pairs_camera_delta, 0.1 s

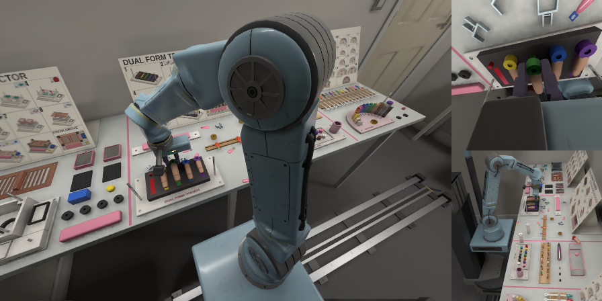R -185 40 546, 0 66 75, 93 -28 25, 21. Base. Camera 502, 0 -66 -75

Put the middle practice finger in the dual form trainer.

position x=+0 y=+2 z=+2 rotation rx=+0.0 ry=+0.3 rz=+0.4 grip=-10
